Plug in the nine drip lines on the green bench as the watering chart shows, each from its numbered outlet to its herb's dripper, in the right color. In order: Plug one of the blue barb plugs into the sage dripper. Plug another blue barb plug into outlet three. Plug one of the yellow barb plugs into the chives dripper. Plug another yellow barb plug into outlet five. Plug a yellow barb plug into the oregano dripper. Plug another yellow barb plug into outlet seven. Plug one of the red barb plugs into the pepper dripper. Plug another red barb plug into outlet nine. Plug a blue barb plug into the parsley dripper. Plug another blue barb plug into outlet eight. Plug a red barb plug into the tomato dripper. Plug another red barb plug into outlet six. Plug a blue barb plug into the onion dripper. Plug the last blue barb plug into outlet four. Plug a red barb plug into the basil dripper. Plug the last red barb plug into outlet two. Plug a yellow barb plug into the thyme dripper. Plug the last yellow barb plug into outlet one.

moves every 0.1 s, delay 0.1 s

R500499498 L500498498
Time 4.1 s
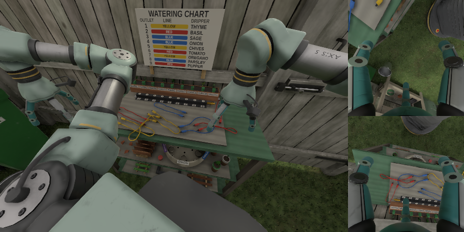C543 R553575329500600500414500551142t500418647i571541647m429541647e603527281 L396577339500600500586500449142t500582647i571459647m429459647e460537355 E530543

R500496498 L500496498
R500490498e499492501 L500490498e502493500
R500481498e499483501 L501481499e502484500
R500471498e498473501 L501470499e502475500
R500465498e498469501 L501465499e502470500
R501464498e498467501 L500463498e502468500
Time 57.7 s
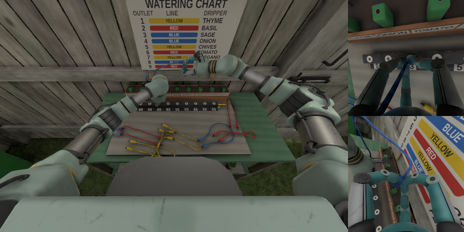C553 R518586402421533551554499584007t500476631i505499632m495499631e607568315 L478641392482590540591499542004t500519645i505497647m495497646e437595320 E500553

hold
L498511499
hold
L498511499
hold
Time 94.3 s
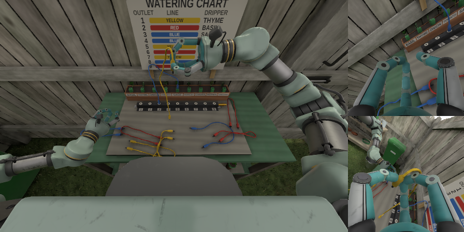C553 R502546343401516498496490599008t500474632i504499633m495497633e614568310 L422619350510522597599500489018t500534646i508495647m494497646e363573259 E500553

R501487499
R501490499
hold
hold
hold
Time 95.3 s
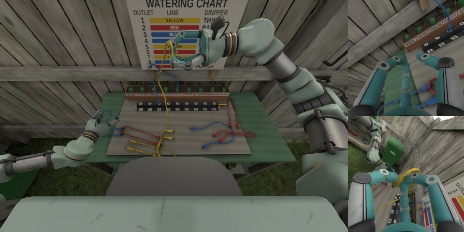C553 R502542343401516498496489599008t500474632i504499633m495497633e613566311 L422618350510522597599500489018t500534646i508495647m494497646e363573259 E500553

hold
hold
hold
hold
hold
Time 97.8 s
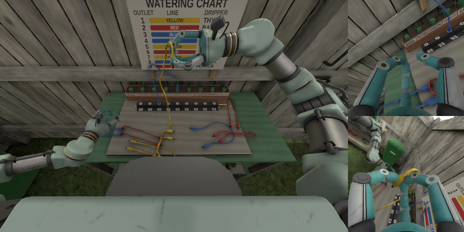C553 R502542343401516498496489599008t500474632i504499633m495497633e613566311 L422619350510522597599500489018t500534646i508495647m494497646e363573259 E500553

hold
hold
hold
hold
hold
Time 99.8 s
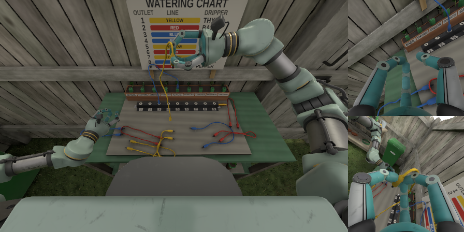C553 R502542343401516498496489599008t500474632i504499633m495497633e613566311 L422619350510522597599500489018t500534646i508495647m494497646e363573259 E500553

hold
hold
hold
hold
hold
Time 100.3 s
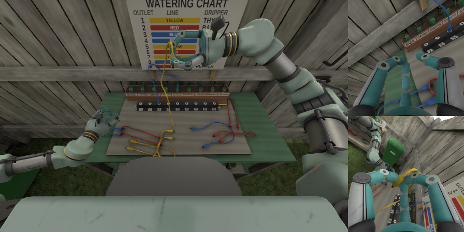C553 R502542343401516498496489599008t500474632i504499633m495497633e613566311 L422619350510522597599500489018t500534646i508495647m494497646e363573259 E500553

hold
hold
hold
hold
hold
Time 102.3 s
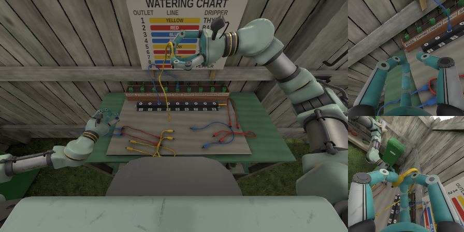C553 R502542343401516498496489599008t500474632i504499633m495497633e613566311 L422618350510522597599500489018t500534646i508495647m494497646e363573259 E500553

hold
hold
hold
hold
hold
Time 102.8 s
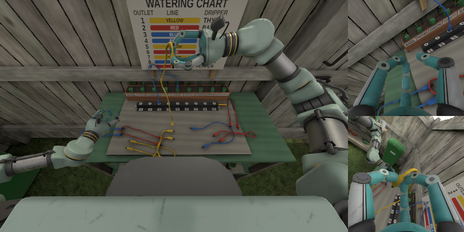C553 R502542343401516498496489599008t500474632i504499633m495497633e613566311 L422618350510522597599500489018t500534646i508495647m494497646e363573259 E500553

hold
hold
hold
hold
hold
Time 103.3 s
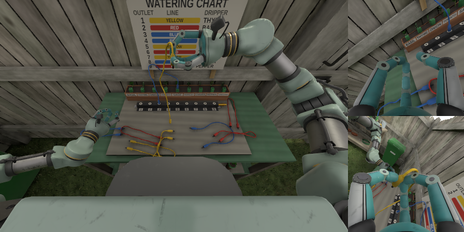C553 R502542343401516498496489599008t500474632i504499633m495497633e613566311 L422618350510522597599500489018t500534646i508495647m494497646e363573259 E500553

hold
hold
hold
hold
hold
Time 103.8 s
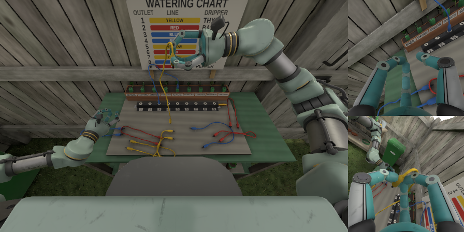C553 R502542343401516498496489599008t500474632i504499633m495497633e613566311 L422619350510522597599500489018t500534646i508495647m494497646e363573259 E500553

hold
hold
hold
L514499495501501502500
L529501490502501503500
L548505485503503502500
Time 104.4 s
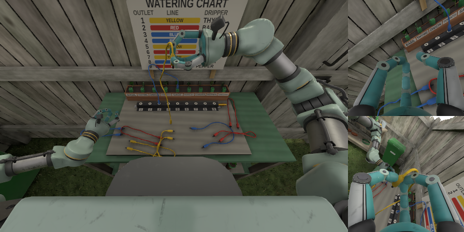C553 R502542343401516498496489599008t500474632i504499633m495497633e613566311 L422618350510522597599500489018t500534646i508495647m494497646e363573259 E500553

L561509481502504501500
L569513480501505500500
L573515479501505500500
L575516479500504500500
L576517480500504500500
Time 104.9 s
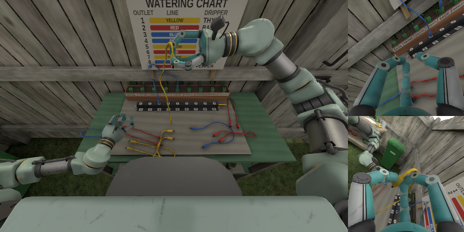C553 R502542343401516498496489599008t500474632i504499633m495497633e613566311 L444622344515520597599502484018t500534646i508495647m494497646e371589266 E500553

L576517481
L576517483500503500500
L576517486500503501500e565554521
L576516489500503503500e568544527
L571514494e566535528
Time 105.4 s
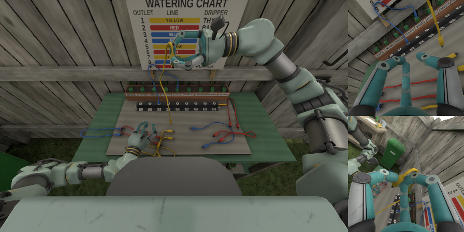C553 R502542343401516498496489599008t500474632i504499633m495497633e613566311 L472629337519520596598502480018t500534646i508495647m494497646e392613273 E500553

L562512500500501503500e560524528
L542511507e542510527
L524511512e524500523
L509509512
L502506510
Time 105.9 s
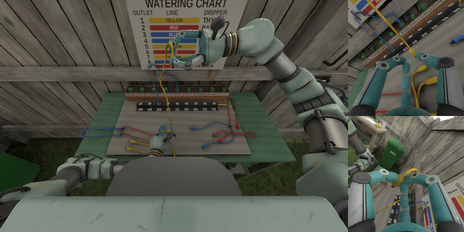C553 R502542343401515498496489599008t500474632i504499633m495497633e612566311 L493635337519521596598505479018t500534646i508495647m494497646e412622283 E500553

L500503506
hold
hold
hold
hold
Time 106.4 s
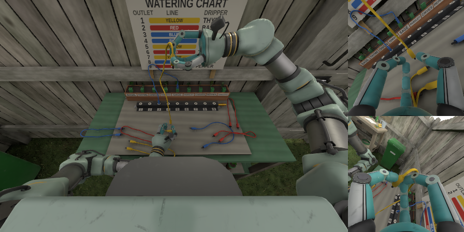C553 R502542343401515498496489599008t500474632i504499633m495497633e613566311 L494637340520521596598505479018t500534646i508495647m494497646e413621285 E500553

hold
hold
L498499499
L497499499
hold
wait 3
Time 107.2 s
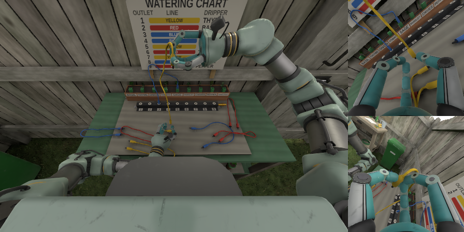C553 R502542343401515498496489599008t500474632i504499633m495497633e613566311 L494637340520521596598505479018t500534646i508495647m494497646e412621285 E500553

L502499509493501498500
L504500519486501496500e499484522
L505501525485501496500e500479530
R499499499 L505503524e502480528
L504504519
L503504513
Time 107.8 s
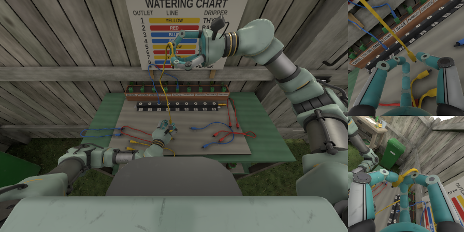C553 R502542343401515498496489599008t500474632i504499633m495497633e613566311 L495638346521532592597499478018t500534646i508495647m494497646e412617292 E500553

L502502508
hold
L500500502
hold
hold
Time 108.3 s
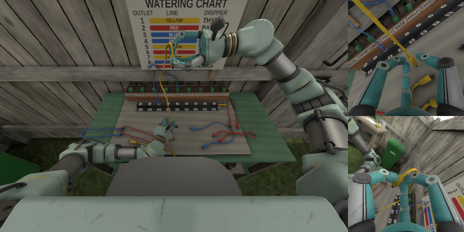C553 R502542343401515498496489599008t500474632i504499633m495497633e613566311 L496640350522533592597499478018t500534646i508495647m494497646e413615295 E500553

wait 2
L501498499t500496500i495503499m503501501
L502498499
Lt500496500
L502499499t500496500
Lt500496500
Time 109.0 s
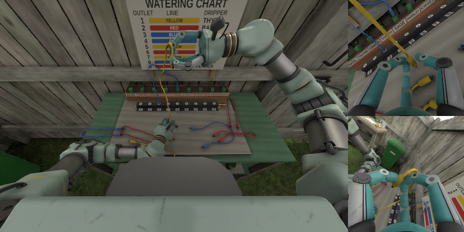C553 R502542343401515498496489599008t500474632i504499633m495497633e613566311 L496640350522534592597499477014t500530646i507497648m494498648e414615295 E500553

Lt500496500
Lt500495500
Lt500495500
Lt500495498i489505494m510505494
Lt500481491i473515479m527515479
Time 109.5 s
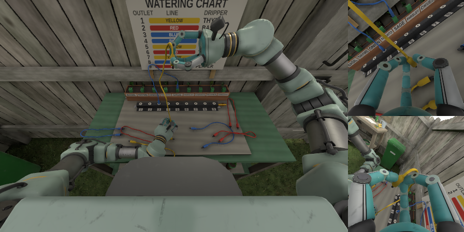C553 R502542343401515498496489599008t500474632i504499633m495497633e613566311 L497640350522534592597499478010t500525647i507497648m494497648e414615295 E500553

Lt500469481i461522459m539521459
Lt500466478i459522452m541522452
Li459522453m541522453
hold
Lt500468480
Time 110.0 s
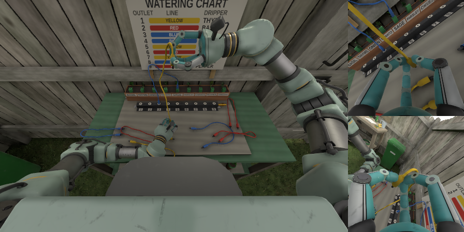C553 R502542343401515498496489599008t500474632i504499633m495497633e613566311 L497640350522534592597499478005t500522645i505499647m496499647e414615295 E500553

hold
hold
R504511503 L500488501501501498500
R510524509500502500500 L502477505501501496500
R519539519500505499500 L507467515502500494500
R527548526500509498500 L512463525501498494500
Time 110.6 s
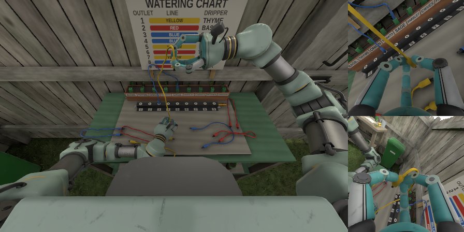C553 R504546345401515499497489599008t500474632i504499633m495497633e613567310 L497636351523533592597497477005t500522645i505499647m496499647e414614295 E500553

R533552533499512497500 L517465536501495496500
R538551537499514496500 L521471544500493498500e533485533
R541548540499516495500 L523479549500490502500e542481537
R544544543499517495500 L523487552500488504500
R545540544499518495500 L521495552500486506500
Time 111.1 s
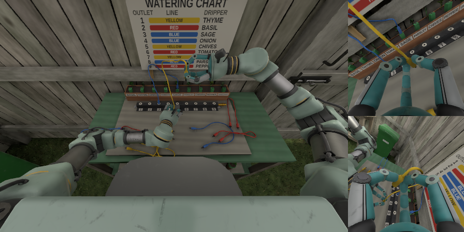C553 R517565358403519515513490599008t500474632i504499633m495497633e619576302 L504625366517531594599494484005t500522645i505499647m496499647e422610305 E500553

R546536546499519495500 L519502549500485507500
R547532547499519495500 L515509544500485507500
R548529549499518495500 L512515538500486506500
R549526550499518495500 L507518532501489505500
R550522551499517496500 L503520526501492503500
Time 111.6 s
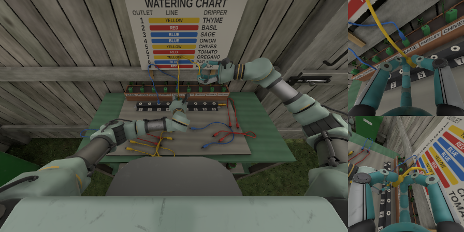C553 R535579377410525536535490593008t500474632i504499633m495497633e623578296 L510628384496532595600502503005t500521645i505499647m496499647e442607312 E500553

R550518552499515496500 L498519519
R549514551499513497500 L496517513500498501500
R542509544500509497500t500511495i477490477m524492477 L495513508
R533505534t500513494i475489474m525491474 L496509505
R521501521500503499500t500512494i476490475m525491475 L497505503
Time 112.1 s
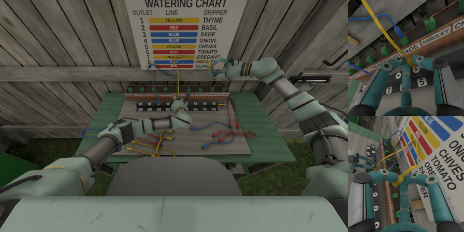C553 R554586397419529551550490586008t500474632i504499633m495497633e621578298 L510635391490531595599505509005t500521645i505499647m496499647e450606313 E500553

Rt500508496i479492480m522493480
Rm522493481
hold
hold
hold
hold
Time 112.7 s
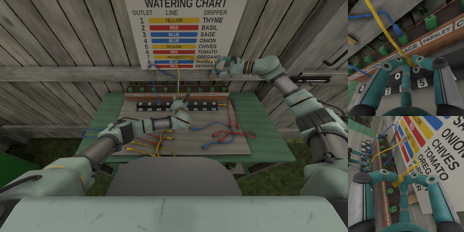C553 R558586401420530552552490585008t500474632i504499633m495497633e619577301 L510637392490531595599505509005t500521645i505499647m496499647e450606313 E500553

hold
R497498499
hold
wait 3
L497502497501499499500
L496506496
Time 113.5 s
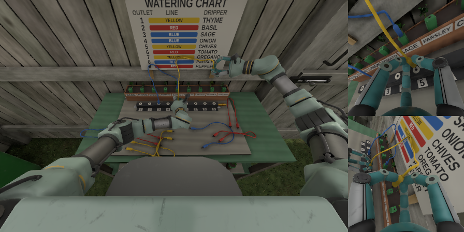C553 R558586401420530552552490585008t500474632i504499633m495497633e619577301 L510637392490531595599505509005t500521645i505499647m496499647e450606313 E500553

L495508497
L496508499
L497507500501500500500
L498505500
L499503499
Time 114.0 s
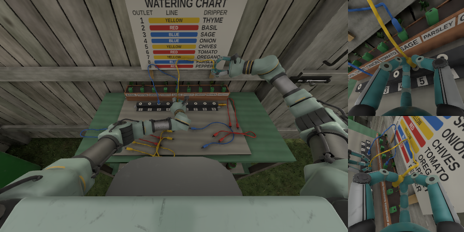C553 R558586401420530552552490585008t500474632i504499633m495497633e619577301 L508640392490530595599504510005t500521645i505499647m496499647e450607312 E500553

hold
hold
hold
L499503499
L499504499
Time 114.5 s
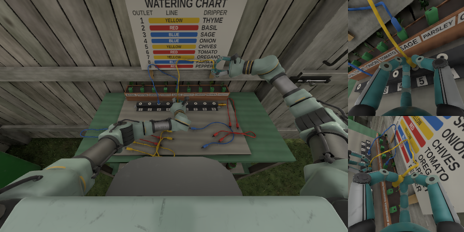C553 R558586401420530552552490585008t500474632i504499633m495497633e619577301 L508640392490530595599504510005t500522645i505499647m496499646e450607312 E500553

L499505499
hold
hold
hold
hold
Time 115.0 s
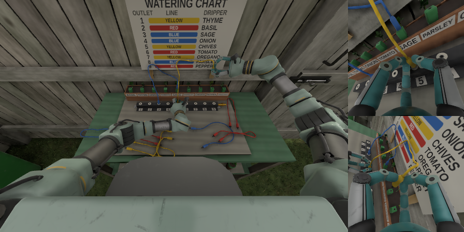C553 R558586401420530552552490585008t500474632i504499633m495497633e619577302 L509641392490529595599504510005t500522645i506499647m496499646e450608312 E500553

L498500499
hold
L498499499
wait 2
Lt500485492i470515474m529516474
Lt500519500i502497500m498498499
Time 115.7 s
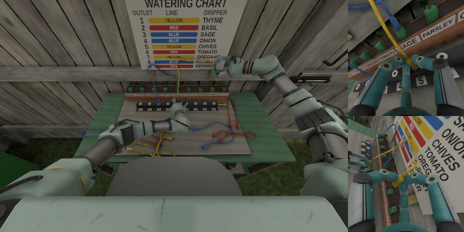C553 R558586401420530552552490585008t500474632i504499633m495497633e619577301 L509641392490530595599504509005t500522645i505499647m496499646e450607312 E500553

Lt500519499
Lt500519498i501496500
Lt500507500
Lt500496502
Lt500492503
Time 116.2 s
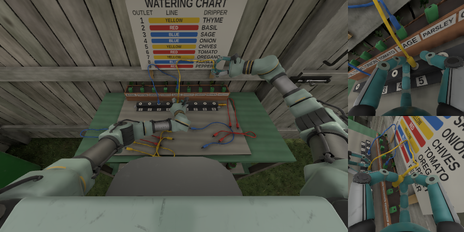C553 R558586401420530552552490585008t500474632i504499633m495497633e619577301 L508641392490530595599504510023t500542644i508496647m493497646e450607312 E500553

hold
hold
hold
hold
L499497498496500499500
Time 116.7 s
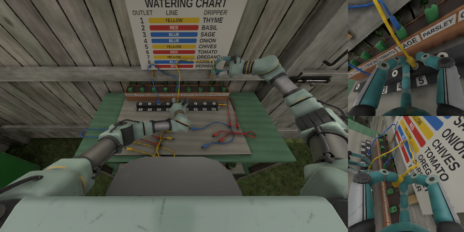C553 R558586401420530552552490585008t500474632i504499633m495497633e619577301 L508641392490530595599504510018t500534646i508496647m493497646e450607312 E500553

L498496497490500498500
L497495498480499496500
L497494499471499495500e497477517
L498493501465498494500e500466523
L499493501461499494500e504456528
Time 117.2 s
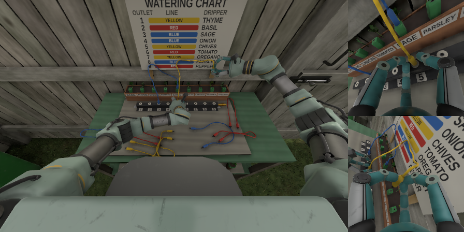C553 R558586401420530552552490585008t500474632i504499633m495497633e619577301 L508641391490549587599503510018t500534646i508496647m493497646e449605314 E500553

L500493502460499493500e508452528
L501493501461499493500e514455525
L503493501466499494500e518463518
L503495500473499495500e519469514
L503496499483499496500e515478509
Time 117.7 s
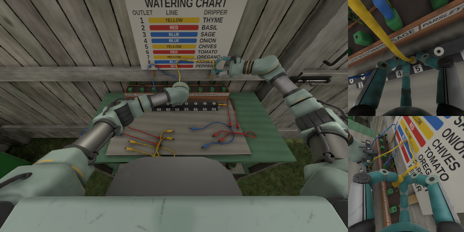C553 R558586401420530552552490585008t500474632i504499633m495497633e619577301 L508640392493584553599501511018t500534646i508496647m493497646e451589323 E500553

hold
hold
hold
hold
hold
Lt500496501i495502500m503501501
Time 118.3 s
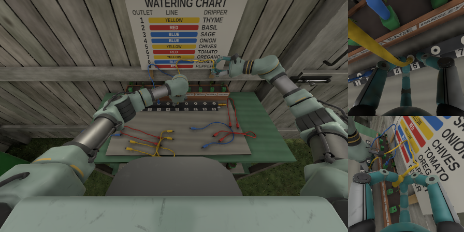C553 R558586401420530552552490585008t500474632i504499633m495497633e619577301 L509640392495590544599500512018t500534646i508496647m493497646e454584325 E500553

L500498499
Lt500495500i496502499
Lt500494499
Lt500494500
Lt500495500
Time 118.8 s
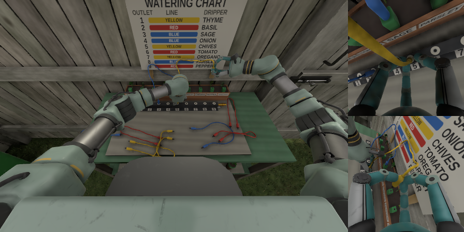C553 R558586401420530552552490585008t500474632i504499633m495497633e619577301 L509640392495590544599500512012t500527646i507497648m494497648e454584325 E500553

Lt500495500
Lt500494500
Lt500493498i489506494m511505494
Lt500480490i472515478m527515478
Lt500469480i461522459m539522459
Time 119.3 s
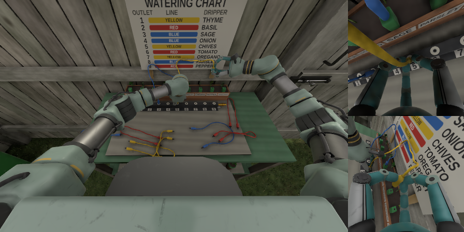C553 R558586401420530552552490585008t500474632i504499633m495497633e619577301 L509640392495590544599500512008t500522647i506497648m494497648e454584325 E500553

Lt500466476i459523452m541523452
Lt500466477i458524452m541523452
Lt500468479
Li459525452m541524452
hold
hold
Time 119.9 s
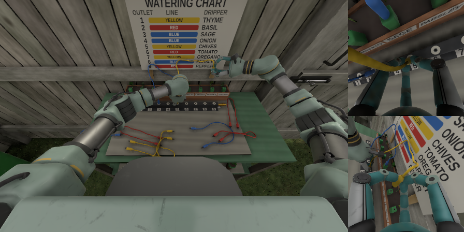C553 R558586401420530552552490585008t500474632i504499633m495497633e619577301 L509640392495590543599500512004t500519645i505496647m495497647e454584325 E500553

L499499499
L498502499
L498505499e501497501
L498508499e501496501
L498511499t500469480i459525450e503496502
L498514500e504498501
L498515499499500500500
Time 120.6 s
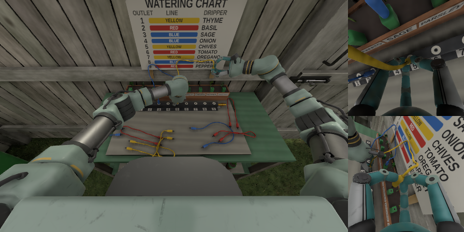C553 R558586401420530552552489585008t500474632i504499633m495497633e619577302 L509641392495590544599500511004t500519645i505497647m496497647e454582326 E500553

L498515498
Lt500468479i458524452
L497511499
Le503500499
L498511500
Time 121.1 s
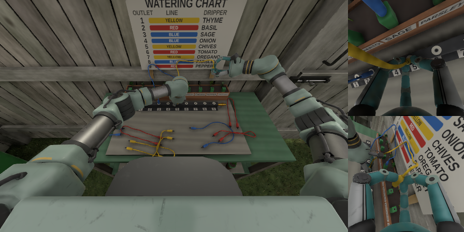C553 R558586402420530552552490585008t500474632i504499633m495497633e619577302 L509642393495590544599499511004t500518644i506497647m496497647e454581327 E500553

hold
L499511499
L498510499
L498508499
L498505498
L498502498
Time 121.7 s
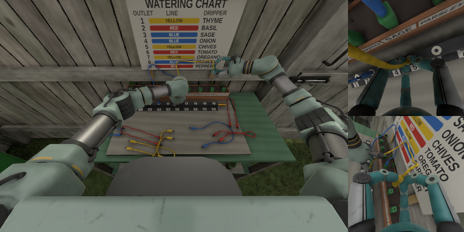C553 R558586402420530552552490585008t500474632i504499633m495497633e619577303 L509642393495590544599500511004t500518644i506496647m496497647e454580328 E500553

L498501498
hold
hold
hold
L498498498
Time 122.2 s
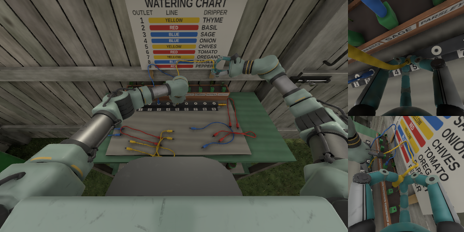C553 R558586401420530552552490585008t500474632i504499633m495497633e619577301 L509642392495590544599500511004t500518645i505496647m496497647e454580327 E500553

L498494498
hold
L498494499
hold
hold
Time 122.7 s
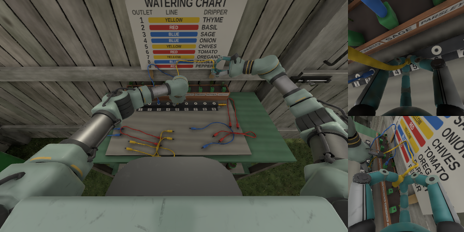C553 R558586401420530552552490585008t500474632i504499633m495497633e619577301 L509642391495590543599500511004t500519645i505496648m496497647e453579326 E500553

hold
Lt500485491i470518472m530517472
Lt500518499i503500497m499500498
Lt500517498i505498498
Lt500517497i502497499
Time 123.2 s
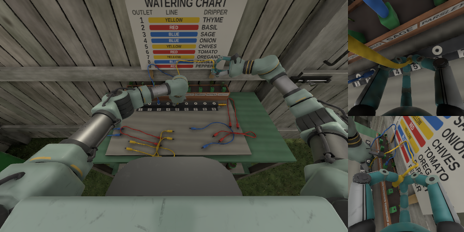C553 R558586401420530552552490585008t500474632i504499633m495497633e619577301 L508641392495590543599500511010t500526644i507499646m495499646e453579326 E500553

Lt500510501
Lt500500503i498500501
Lt500496504
Lt500495502
Lt500497501
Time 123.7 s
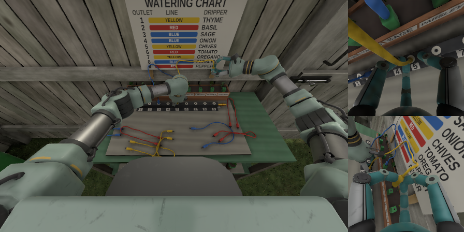C553 R558586401420530552552490585008t500474632i504499633m495497633e619577301 L509641392495590543599500511019t500536646i508496647m494497645e453579327 E500553

hold
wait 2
R497506501504505502500 L497498491
R495514503509511505500e499524490 L495496483
R493522504513518509500 L496492471
R493523503515524511500 L498486463501500500500
